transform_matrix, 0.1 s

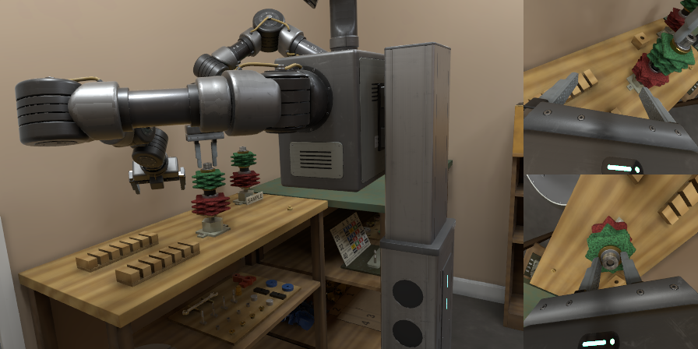R 520 -33 224, 0 0 -100, 63 77 0, 36. L 531 155 189, 55 -57 -62, -72 -69 0, 110. Base. Camera -313 910 418, 55 -82 -19, -84 -55 -6
right matrix: -0.775 0.632 0.004 0.520 0.632 0.775 0.000 -0.033 -0.003 0.003 -1.000 0.224; gripper: 0.036
left matrix: 0.429 -0.720 0.546 0.531 -0.445 -0.694 -0.566 0.155 0.786 0.000 -0.618 0.189; gripper: 0.110
base: 0.000 0.000 0.000

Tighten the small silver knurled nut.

right matrix: -0.929 0.370 0.004 0.520 0.370 0.929 0.001 -0.034 -0.003 0.003 -1.000 0.224; gripper: 0.021
left matrix: 0.428 -0.720 0.547 0.531 -0.444 -0.694 -0.566 0.155 0.787 -0.001 -0.617 0.189
